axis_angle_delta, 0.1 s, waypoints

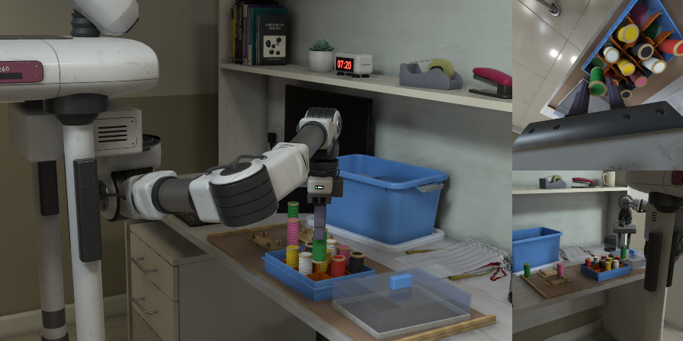R 605 -137 151, 1 0 -100, 60 80 0, 30. Base. Camera -170 -1272 579, 47 86 -22, 88 -48 1

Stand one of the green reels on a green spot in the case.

position: 0.0 0.0 -3.4; rotation: 0.97 -0.01 -0.26 0.4; gripper: 2.7
base: 0.0 0.0 0.0
